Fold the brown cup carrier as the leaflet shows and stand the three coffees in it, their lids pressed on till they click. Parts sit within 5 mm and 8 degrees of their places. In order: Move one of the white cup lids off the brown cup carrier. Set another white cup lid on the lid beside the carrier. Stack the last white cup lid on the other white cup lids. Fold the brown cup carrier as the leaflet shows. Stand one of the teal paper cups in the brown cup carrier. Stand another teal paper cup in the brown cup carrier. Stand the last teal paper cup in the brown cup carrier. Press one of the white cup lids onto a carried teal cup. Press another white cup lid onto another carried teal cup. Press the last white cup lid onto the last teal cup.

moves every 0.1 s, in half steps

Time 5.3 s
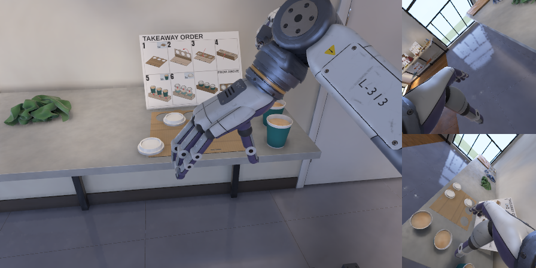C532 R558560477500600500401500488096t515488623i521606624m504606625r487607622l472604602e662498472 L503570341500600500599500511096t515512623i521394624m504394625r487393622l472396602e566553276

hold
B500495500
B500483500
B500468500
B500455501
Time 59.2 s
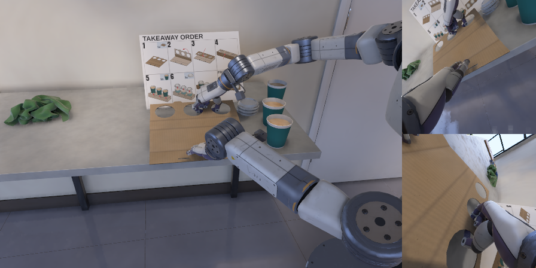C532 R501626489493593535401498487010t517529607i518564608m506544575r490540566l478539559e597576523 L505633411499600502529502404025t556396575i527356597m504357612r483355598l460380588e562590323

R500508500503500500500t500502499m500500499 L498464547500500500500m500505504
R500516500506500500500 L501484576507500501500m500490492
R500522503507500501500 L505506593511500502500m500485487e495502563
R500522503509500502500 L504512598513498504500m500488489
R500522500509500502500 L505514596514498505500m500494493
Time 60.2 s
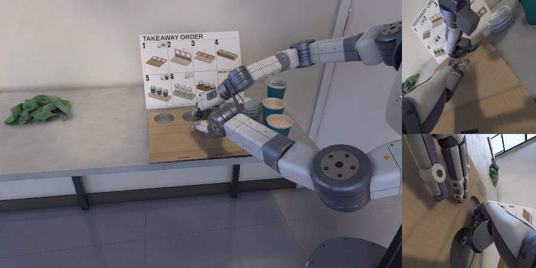C532 R501633490492590543401498487008t518530606i518563608m506544574r490540566l478539559e596579521 L506636447495599516529517406030t556396575i527356597m504346602r483355598l460379588e560587349

L501538496e500498500
L501538496m500501501e500498500
R500500500 L501530496e500500503
Rt500501499i500500499 Li500501501m500504505
hold
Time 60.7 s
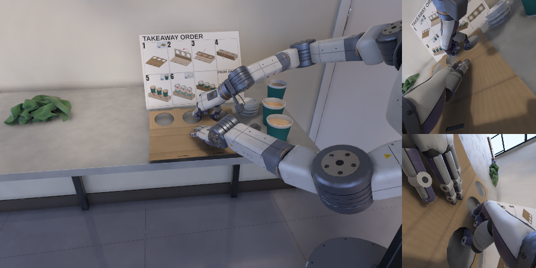C532 R501633490492590543401498487008t518530607i518563608m506544574r490540566l478539559e596579521 L506642446493598520529521407034t556396575i527354593m504342596r483353594l460379588e560587348

Li500503504r500503504
R499498499 Li499504505m500506507r499504505
R495492493511500502500 Lm500507508
R494486486529498504500 Li499505506m500507509
R493482483536498505500 Lm500507508r500504505
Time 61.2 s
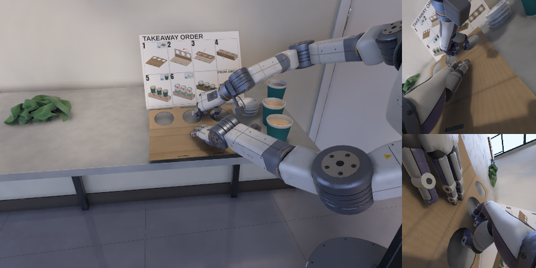C532 R501631490491585552401498486009t518530607i518564608m506544574r490540566l478539559e594580520 L506642447493598521529522407033t556396575i527354594m504343597r482353595l460379588e560587347

R495480482536500505500t500502499 Li500505506m500508509r500505505
R499478477531500504500 Li500505506m501510511r500504505
R500476473524500503500i500499499 Lm501511512r500504505
R499482477514500502500 Li500505505m501511512r500504505
R498492485 Lm501509510r500505505
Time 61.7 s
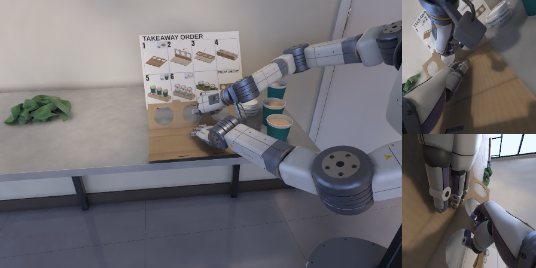C532 R501625486488570570401497486009t517530607i518563608m506544574r490540566l478539559e588582515 L506642447493597521529522407031t556396575i526356597m504345599r482355598l460379588e560587347

Rt501503498 Li500505505m501509510r501505505
Lm501510511r501504504
Rt500499498i499503499 Li501504504r501503503
R496504502499500499500t499487501i497516499 Li501504504m501511511
R496508507496500499500t498485501i497518499
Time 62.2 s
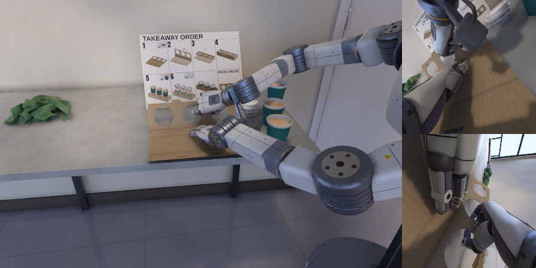C532 R501625486488570571401497485016t517525607i517569607m506544574r490540566l478539559e588582515 L506642447493597521529522407030t556396575i527357597m504346601r482356598l460379588e560587347

R496512513491500498500t497487499 Li500504505m501511511
R498518514487500496500t499495499i499502500e511490512
R498518514479500497500t500499500i500498501 Li500504504m501511512r501502502
R496516510474498496500t501501500
R498512509481498497500 Li501503503
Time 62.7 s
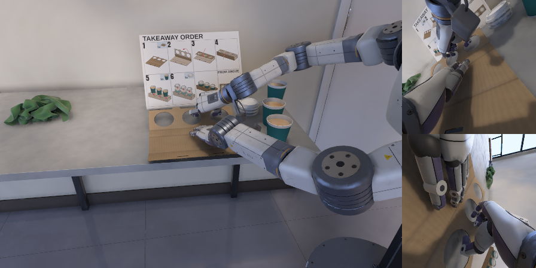C532 R501629488489578562401498486032t515515607i516579608m506544574r490540566l478539559e591580518 L506642447493597521529522407030t556396575i527357598m504346601r482356598l460379588e560587347

R497506503490500499500 Lm502512512
R500488492 Ll500501500
R503470479 Li500503503
R503458473496504499500
R502456477488508495500 Lm501511511r500502502l499496495
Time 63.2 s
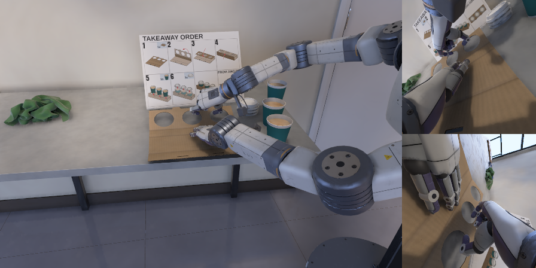C532 R501624485490583555401497486031t516515607i516579608m506544574r490540566l478539559e591579518 L506642447493597521530522407030t556396575i527357597m505346601r483356598l461382591e560587347

R498456490481514494500
R495460506475518491500
R494468516473522492500 Li500503504r500502503
R495478520473522492500 Lm501512511
R494480522473520492500 Li500502503m501512512r500502502
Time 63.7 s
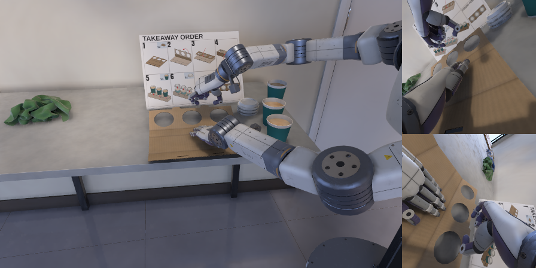C532 R502615485504593537400503503031t516515607i516579608m506544574r490540566l478539559e589576518 L506642447493597521530522407030t556396575i527357598m504346601r482356598l460380588e560587347

R493480523473520492500 Lm501513512
R494480522471522493500 Li500502502
R495480520471522493500 Li500504504r500501502
R496482523473522492500e500486506 Li500503503m501513513r500502502
R496482523473520492500 Li500502502r501501502
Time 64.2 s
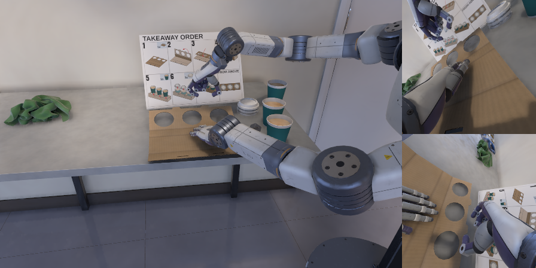C532 R501610489514598512402512519031t516515607i516579608m506544574r490540566l478539559e589573519 L506642447493597521530522407030t556396575i527357598m504346601r482355598l460379588e560587347

R495484520477518493500
R495488514481514494500 Lr501501501
R496496507487508496500 Li500502502
Lm501514514r500502502
Lr500501500
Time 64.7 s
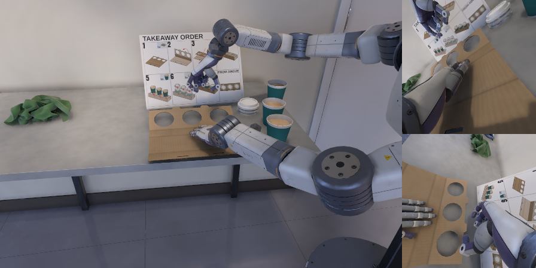C532 R501606492520598493406521528031t516515607i516579608m506544574r490540566l478539559e589572520 L506642447493597521530522407030t556396575i527357597m504346601r483356599l460379588e560587347

Lr500500499
Li500501501
hold
Lr500500498
R497504503 Lr500500498
Lm502514513r500499497l500498497
Li500500501r500498496
Lr500498495
Lr500497494
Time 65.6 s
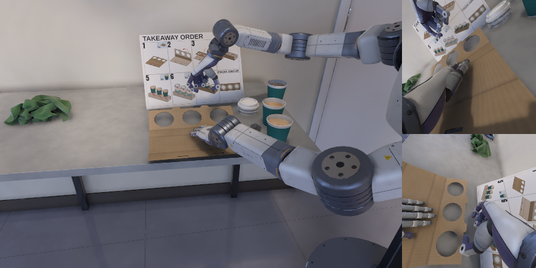C532 R501607492520598494406521528031t516515607i516579608m506544574r490540566l478539559e589572520 L506642447493597521530522407030t556396575i527356597m504346601r483354597l461379588e560587347

Ri500501500 Li500501501m501515514r499497494
Rt501493507i500510504m499502509r500500503 Li500504504r500500501
Rt501479512i501529506m498520531r499505523l501498509 Li500505504r500502504
Rt500464508i503542501m497558539r497536546l498514537 Li500500499m502515514
Rt498458492i505537494m499579521r496572540l493554542 Lm502515514
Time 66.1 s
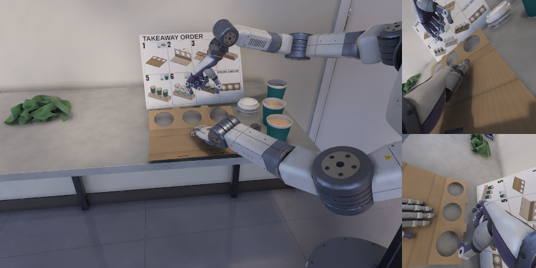C532 R501607492520598494406521528078t517494619i516609614m504566608r489547594l479538575e589572520 L506642447493597521530522407029t556396575i526358599m504347602r482355597l461379588e560587347

Rm500560502r497581512l489583513 Li501499498
Rt498485490i503508496r501553492l491565490 Li501500498
Rt500493494m500511496l498533480 Li501500497
Rt500498498r501507495l501510490
R496512504l501505494 Li500502499
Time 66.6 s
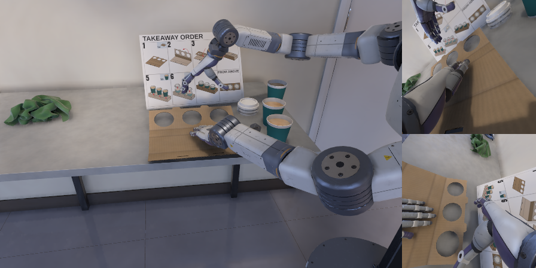C532 R501607492520598494406521528096t515464607i521630607m504629609r487629606l469623586e589572520 L506642447493597521530522407030t556396575i527357596m504346601r482355597l461379588e560587347

R495534512t500499499m500501499 Li500498496
R495556517 Li500499500
R497570519 Li500498500m501516515
R498572509
R498564493 Li499501503m501517516r500501501
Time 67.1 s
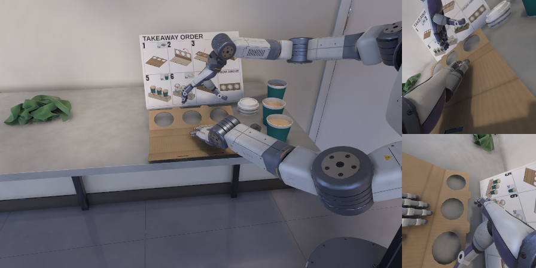C532 R500620495520598494406521528096t515464606i521630607m504630608r487631604l469625583e591576520 L506642447493598521530522407031t556396575i527355595m504346601r482355597l461379588e560587347

R500538479 Li499501502
R504496469
R504462463
R503452457 Li500500499m502517516
R504458450 Li501500500m502517516
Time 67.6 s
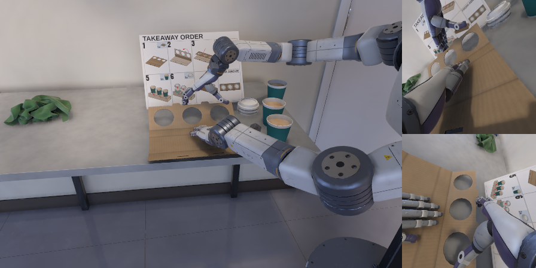C532 R501619488519598494406520528096t515464606i520631606m504630608r487631604l469625583e590577518 L506642447493597521529522407030t556396575i526357598m504346601r482355597l461379588e560587347

R505466443
R505474437i504498502e478494486 Li501499498
R506482433500498497500i505497503e475494483
R508490434i505496503 Li500499498m502518516
R507496439i505496503 Li500499497
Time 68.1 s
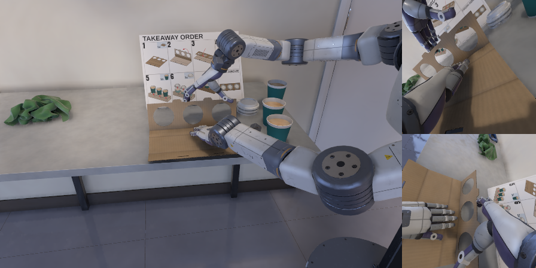C532 R503610472519598494406520529096t515464606i520631606m504630608r487631604l469625583e584576514 L506642447493597521530522407030t556396575i527357598m504346602r482355597l461379588e560587347

R504500463i504496503 Li500499497
R498508509 Li501499497
R491516551 L501520496488500495500i501498496
R486524579 Li501497494
R483526582501494501500i500499501 Li500497493
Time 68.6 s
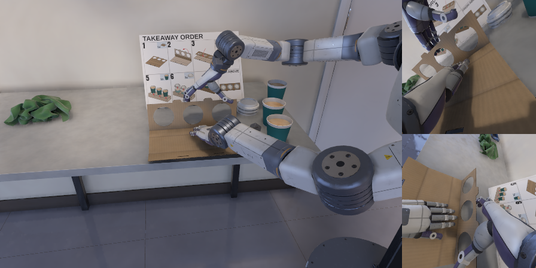C532 R503612476520598494406521528096t515464606i523628608m504630608r487631604l469625583e586576516 L506642447493597521530522407030t556396575i527357597m505347602r482355598l461379588e560587347

R481522563504484504500 L504522496i500497494
R479510538506474508500i499500500 Li500500499m501518515
R477496520506468511500i499501499 Li500502504
R475490510506466511500 L501514499i500502504m501518516l500501500
R474486509509468514500i500502498 L499496507i499502503
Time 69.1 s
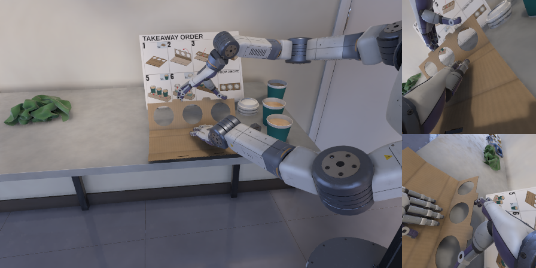C532 R497614486513599502401513507096t515464606i521627609m504630608r487631604l469625583e589576518 L506642447493598521530522407030t556396575i527356596m505347602r482355597l461379588e560587347

R474488514511470515500i500503498 L496478513m501519516
R480490525512472519500 L495460517m500516513l499496495
R486494536512478519500 L499456501
R492498541511488521500 L505464461491500498500m500501502
R496500534508496518500 L508478422491500498500m500490493e486478420
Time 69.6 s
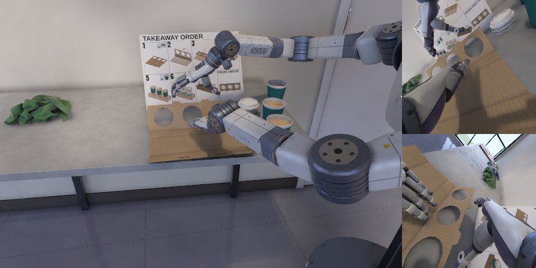C532 R492611494495599514401497486096t515464606i521630607m504630608r487631604l469625583e594574522 L506633446495599516530517406021t556396575i526356597m505364617r482356598l461380589e557581346

R499500516 L512490406493500496500m499488491
R499502504 L513492402493498496500m499490491
L515494403493498496500m500492492
L511502413493500496500m500494494
L508520443
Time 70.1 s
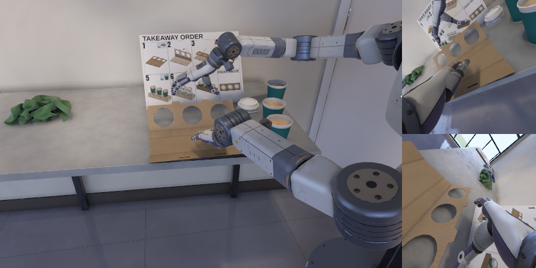C532 R491611496491598516401493485096t515464606i521630607m504630608r487631604l469625583e596574523 L509631421497599510531510406030t556396575i526356597m504347603r482356598l461380588e558579323

R500500500i500499500 L507534468497500497500
L504540487e505512494
L500540494e503510503
L500538497
L503534497m500504504
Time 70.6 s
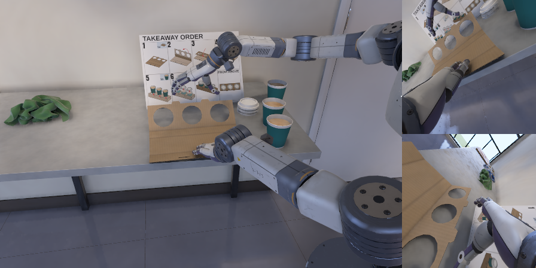C532 R492611496491598516401493485096t515464606i521629607m504630608r487631604l469625583e596574523 L510639417497599510531510406031t556396575i526356596m505344599r482355597l461379588e560582320

Lm500504504
L501522499m500504505l500498497
R497504500500500500500 Li501502502m500505506
R499502501 Li501503503m500505506l499498497
R497510503 Lr500502503
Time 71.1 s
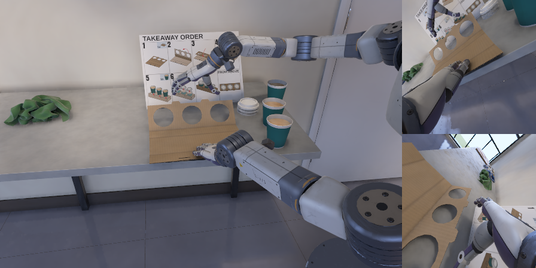C532 R492611496491598516401493485096t515464606i521629607m504630608r487631604l469625583e596574523 L510640417495599512531513406033t556396575i526355595m504343597r482354595l461378587e561584319

R496530504 Lm500506507r501503504l499498496
R494544497500498500500 Lm500507507l500499496
R498542485499496501500 Li501503504m500507508
R501526469499498504500e503506500 Lm500509510l500500498
R506506452495498509500 Lm500510511l500500501
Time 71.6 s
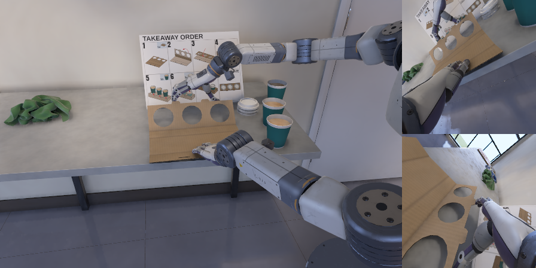C532 R491619494489598515402492484096t515464606i520630606m504630608r487631604l469625583e597577522 L510640417495599513532513406032t556396575i527355595m505343597r482354596l460377584e561584319

R511492437491498513500i503500501 Li501504505r500504504l500499501
R515484430485496519500 Lm499510512r500504504l500500502
R516484425480494520500i504498503 Lm499511512r500504504
R517486424478494513500i504497503 Lm499510511
R517492424482496505500i503497503 Li501503503m500510511r501503504
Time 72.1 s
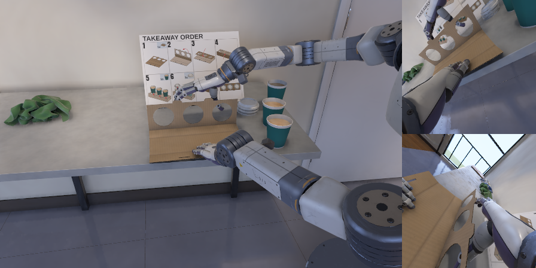C532 R495614475474596500405474484096t515464606i521631607m504630608r487631604l469625583e600579523 L510640417495599513531514406031t556396575i527356597m504345599r482355597l460377585e561584319

R517502424490496502500 L501520496m500510511r501503504
R516510428 Lm500511512
R516518437 Li501503503m499512512
R514522445499500499500i500500499 Lm499512513
R510524453t503500499i498501498 Lm499513513
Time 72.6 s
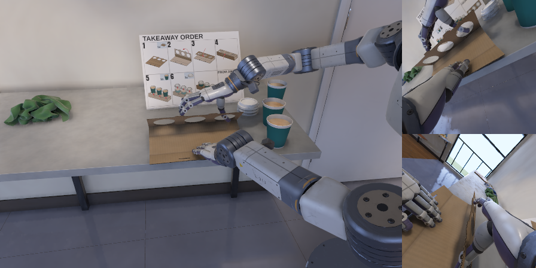C532 R500617457473596495405472484096t513464607i523629608m504630608r487631604l469625583e597586519 L510640417495599514531515406031t556396575i527357597m505345599r483356599l460377585e561584319

R509524457500500500500i498501499 Lr500502502
R511524461 Lm499514514
R509522465500502503500t504499500e495516488
R507522468499502504500t505499500 Li500502502m499515515r500501501
R504524471t506499500
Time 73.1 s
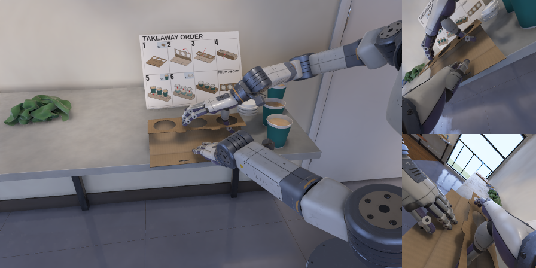C532 R503622447471596495406470484096t512464606i521630607m504630608r487631604l469625583e596591515 L510640417495599514531515406030t556396575i527357598m505344599r483357599l460377585e561584318

R504526474500500503500 Lm499516516r499500500
R503522479t506499499 Lm499516516
R501512487 Li500502503m499516515
R498506496500502500500 Lm499516515r501500500
Rt503499500 Li500501502r501500500
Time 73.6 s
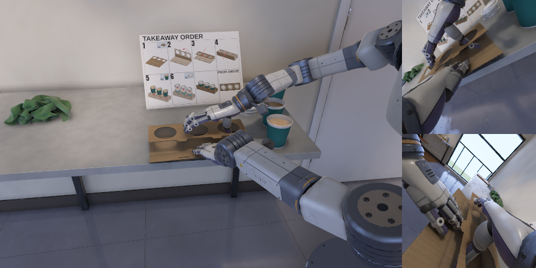C532 R504626443470595494406469483096t516464606i521630607m504630608r487631604l469625583e595594513 L510640417495599514531515406030t556396575i527357598m504346601r482356598l460377585e561584319

Li500501501
R500504500 Li500501501m499516515
R507504495500502500500t502499500 Li500499499
R514506494t501500500 Li500501500m500517516
R514510494499502501500t501500500 Li500502502
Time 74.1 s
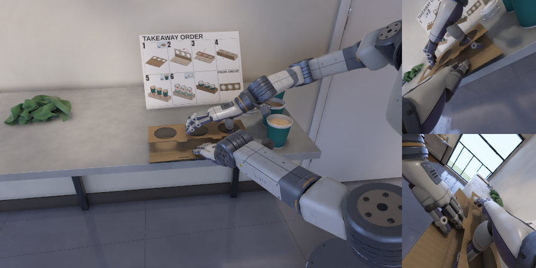C532 R506626442469595494406469484096t516464607i521630607m504630608r487631604l469625583e596595513 L510640417495599514531515406030t556396575i527357597m504346601r482355598l460377585e561584319

R510516495t500500499 Li500502501r500500499
R503522497t501499499 Li500501501
R500520500 L501516496
R499518501 L501500499m500518516
L500486494m500518516
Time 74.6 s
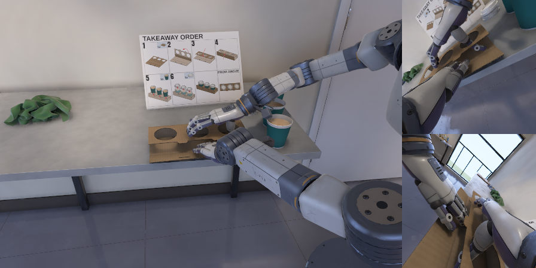C532 R506628441470595494406469485096t515463605i521630607m504630608r487631604l469625583e597596513 L510638417496599512531513406028t556396575i527358598m504349605r482356597l460377585e560583319

R501516501501502501500 L503480479i500499499r500500501
L512478457491498498500
Rt500501501 L522480442491498498500
L536478436490498496500m500502502
Rt500501501 L549474434488498495500m501501501
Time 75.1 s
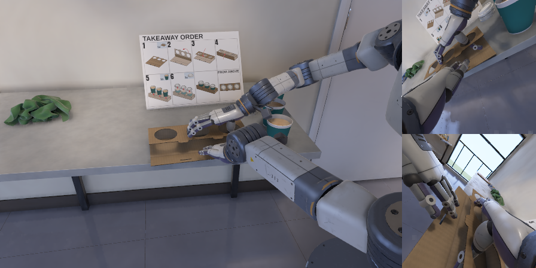C532 R507628441470595494406470485096t516463605i521630607m504631608r487631604l469625583e597596513 L515633406497600507532508406024t556396575i527357597m504358613r482355598l460377585e562578308

L562478440487500494500m501499499e518468438
Rt500501501 L572494452490500493500e521478444
Rt500501501m500500501 L569512468m500496497
L552526484497500497500m500492492
Rt500501501 L531528498m500491491
